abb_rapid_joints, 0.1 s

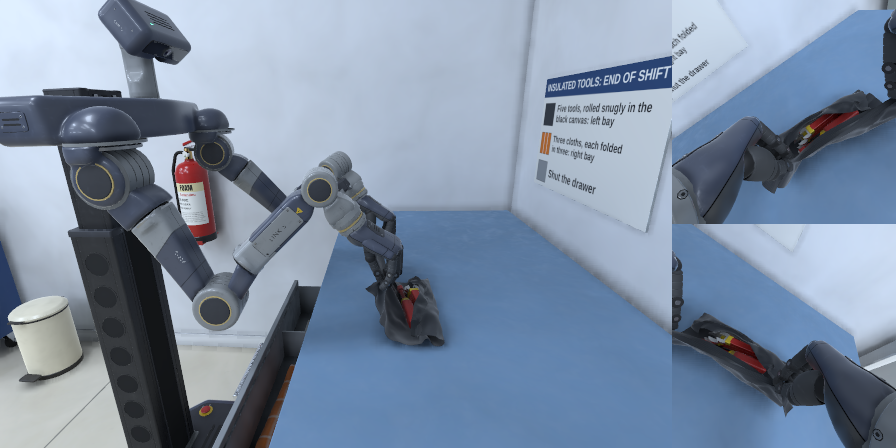R joints -3 37 -4 96 4 -95 12, 564 -129 952, 1 12 -99, 100 0 1, 0, tips 15 43 124, 23 49 125, 4 49 126, -12 47 122, -27 49 109. L joints 17 48 -49 94 20 -90 41, 562 65 945, 0 -12 -99, -100 0 0, 0, tips 13 -40 126, 21 -50 126, 4 -51 127, -13 -47 122, -28 -49 109. Torso joints 567. Base. Camera 553 -802 1282, -11 95 -30, 99 11 -4
T_ROB_R: MoveAbsJ [-3.3,36.9,-4.2,96.5,3.5,-95.1,11.6], vmax, fine, tool0;
T_ROB_R: g_MoveTo 0.0;
T_ROB_R: Set_thumb [15.2,43.1,124.5];
T_ROB_R: Set_index [22.7,49.4,125.3];
T_ROB_R: Set_middle [3.9,49.1,125.8];
T_ROB_R: Set_ring [-12.1,47.3,122.0];
T_ROB_R: Set_little [-27.1,49.4,109.4];
T_ROB_L: MoveAbsJ [17.1,48.1,-48.5,93.6,20.1,-90.2,41.2], vmax, fine, tool0;
T_ROB_L: g_MoveTo 0.0;
T_ROB_L: Set_thumb [13.0,-40.3,125.5];
T_ROB_L: Set_index [21.4,-50.4,125.6];
T_ROB_L: Set_middle [3.6,-51.3,126.8];
T_ROB_L: Set_ring [-12.7,-46.6,121.8];
T_ROB_L: Set_little [-28.0,-48.9,109.4];
Set_torso [567.4];
Set_base [0.0,0.0,0.0];

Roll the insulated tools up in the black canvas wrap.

T_ROB_R: MoveAbsJ [-3.2,39.9,-4.0,92.9,3.8,-94.6,11.4], vmax, fine, tool0;
T_ROB_R: Set_thumb [17.1,63.3,116.1];
T_ROB_R: Set_index [20.1,38.5,120.7];
T_ROB_R: Set_middle [4.6,42.5,122.7];
T_ROB_R: Set_ring [-12.5,48.1,122.0];
T_ROB_R: Set_little [-27.1,49.6,109.3];
T_ROB_L: MoveAbsJ [16.6,50.9,-48.4,90.5,21.9,-89.1,41.2], vmax, fine, tool0;
T_ROB_L: Set_thumb [15.7,-54.8,120.8];
T_ROB_L: Set_index [20.3,-41.4,122.3];
T_ROB_L: Set_middle [4.8,-44.4,123.4];
T_ROB_L: Set_ring [-12.7,-47.3,121.7];
T_ROB_L: Set_little [-27.5,-49.3,109.4];
